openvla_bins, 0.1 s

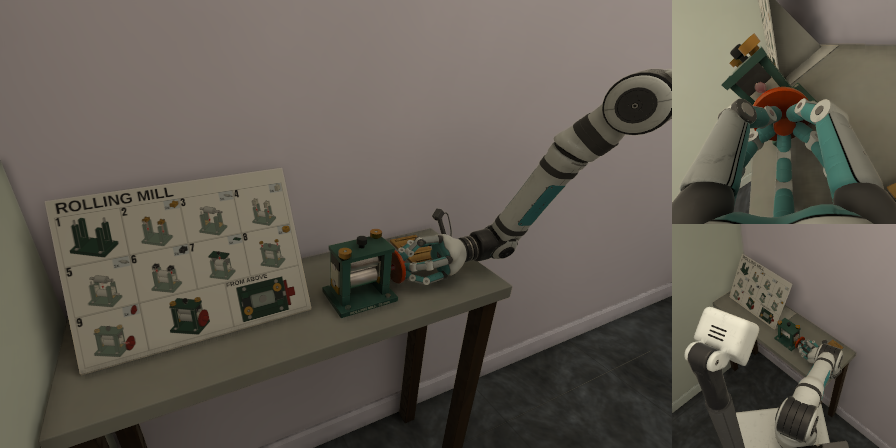R 159 95 918, -96 21 -20, 10 88 46, 20, tips 0 -18 146, 18 -6 146, 11 15 146, -10 14 146, -17 -6 146. Base. Camera 1364, 0 -89 -46

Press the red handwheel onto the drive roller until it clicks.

125 129 127 128 128 128 9 128 128 128 128 128 128 128 128 128 128 128 128 128 128 128 128 128 128
